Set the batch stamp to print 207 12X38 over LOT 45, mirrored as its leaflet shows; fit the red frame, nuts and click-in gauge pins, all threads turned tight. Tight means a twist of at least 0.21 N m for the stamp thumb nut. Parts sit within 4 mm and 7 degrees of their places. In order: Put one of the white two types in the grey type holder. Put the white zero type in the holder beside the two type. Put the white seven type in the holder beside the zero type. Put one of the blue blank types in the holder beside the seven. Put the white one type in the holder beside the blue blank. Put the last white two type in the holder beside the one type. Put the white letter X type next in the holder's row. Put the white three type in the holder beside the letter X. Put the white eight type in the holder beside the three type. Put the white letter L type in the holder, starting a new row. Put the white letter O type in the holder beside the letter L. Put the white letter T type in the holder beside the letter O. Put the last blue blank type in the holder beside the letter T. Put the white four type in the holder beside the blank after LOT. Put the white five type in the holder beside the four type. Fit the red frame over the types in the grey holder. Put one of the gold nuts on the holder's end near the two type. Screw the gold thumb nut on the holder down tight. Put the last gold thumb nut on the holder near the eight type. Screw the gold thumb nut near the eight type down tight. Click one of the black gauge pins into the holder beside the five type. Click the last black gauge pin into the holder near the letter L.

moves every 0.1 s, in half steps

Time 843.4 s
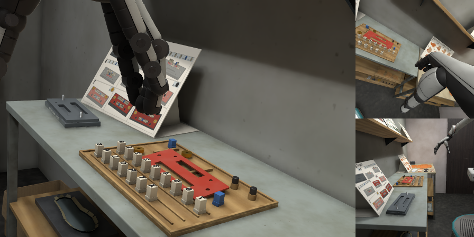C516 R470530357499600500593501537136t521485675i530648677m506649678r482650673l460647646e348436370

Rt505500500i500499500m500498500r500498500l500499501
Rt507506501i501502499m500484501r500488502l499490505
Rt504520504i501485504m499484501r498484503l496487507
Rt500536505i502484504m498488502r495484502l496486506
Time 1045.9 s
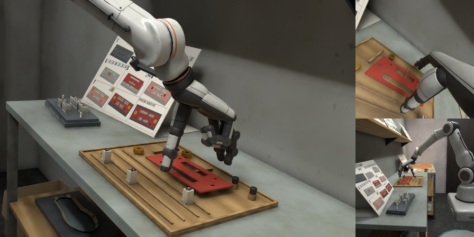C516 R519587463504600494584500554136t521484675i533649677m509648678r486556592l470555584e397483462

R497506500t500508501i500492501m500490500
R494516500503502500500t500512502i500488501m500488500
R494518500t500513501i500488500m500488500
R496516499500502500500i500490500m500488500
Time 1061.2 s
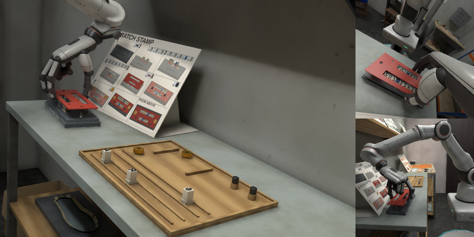C516 R420585573503600494413499450086t520512677i533619678m509619678r486561579l469559572e388493515

hold
hold
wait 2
R497498497
R497500497
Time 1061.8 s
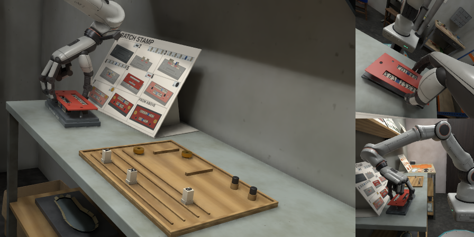C516 R420586573503600494413499450086t520512677i533619678m509619678r486561579l469559572e388493515

R500500497
R500502497
R500504497
R500506497
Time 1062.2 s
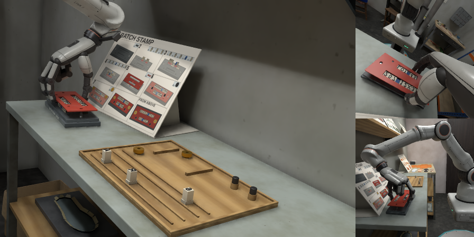C516 R419587573503600494413499450086t520512677i533619678m509619678r486561579l469559572e388493515

R500508497
R500510497
R500512497
R500512497
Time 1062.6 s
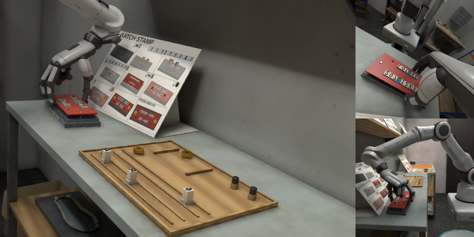C516 R420589573503600494413499450086t520512677i533619678m509619678r486561579l469559572e389494516

R499510499t503529497
R499506499
hold
R500504497
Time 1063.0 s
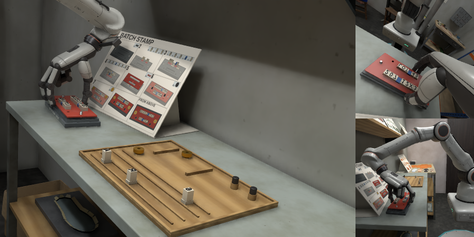C516 R419591573502600494413499450086t521512677i533619678m509619677r486561579l469559572e389495517

hold
R500504497t501523499i499490500m499489499
R500506497t500508500i500497500m500496500
R500508497t500499500i500501500m500501500
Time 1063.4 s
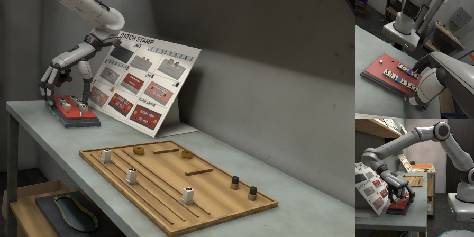C516 R419591573502600494413498450087t521511677i533619678m509619677r486561579l469559572e389495517

Rt500499500i500502500
Rt500499500i500502500m500502501
Rt500499500i500503500m500503501
Rt500495500i500506500m500507501r500499502l500499502
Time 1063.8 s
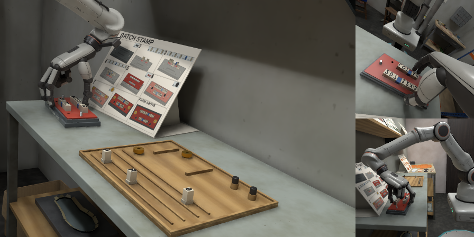C516 R419591573502600494413499451091t521508677i533621678m509620677r486561579l469559572e389495517

Rt500490500i500512500m500513501
Rt500490500m499513500r500497508l501497507
Rt500496500i500504500m499506500r500498505l501499504
R500494497t500504500i500497500m500496500r500498511l501498509
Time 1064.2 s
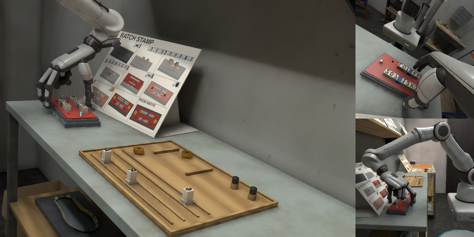C516 R419592573503600494413499450115t521498677i534633678m509635678r486558585l469557577e389495517

R500476497t500511500i500491500m500489500l501499507
R501458496t500512500i500489500m500488500
R509450484500490500500t500512500i500489500m500488500
R520452472500480500500t500511500i500488500m500488500
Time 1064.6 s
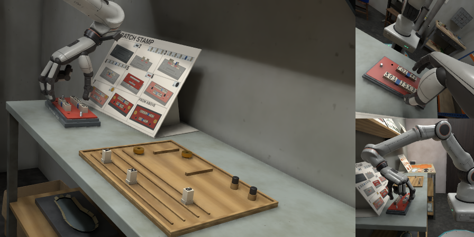C516 R420585572503600495415500448089t521511677i533621678m509621678r486557594l470555585e388493515

R533460457500468500500t500510500i500488500m500488500
R544474443499458501500t500510500i500488500m500488500
R553486432499448501500t500510500i500488500m500488500
R557494425497444500500t500509500i500488500m500488500
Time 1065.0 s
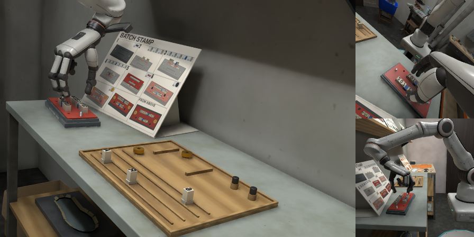C516 R429579561503600497434500425059t521524677i534605678m509605678r486557594l470555585e386489510

R558496423497442500500t500509500i500487500m500488500
R558498423497442500500t500510500i500494500m500494500
R560498425496442499500t500510500i500495500m500495500
R558498423496442499500t500502499i500497499m500497499
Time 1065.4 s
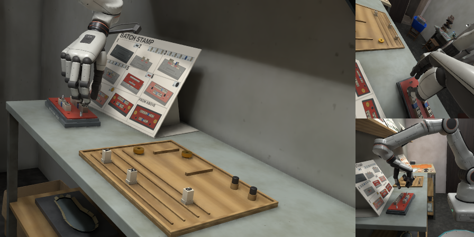C516 R442578545503600499472500404036t521536677i534594678m509594678r486557594l470555585e383484502

R558500423496442499500t501511497i499491498m500491497r500500497l501500497
R560500422496442499500t500503500i500499500m500499500r500499500l501500500
R560500425496442499500t501508498i500497499m500497499r500500499l500500499
R560500425499442499500t499496502i501504501m500503502r500500501l500500502
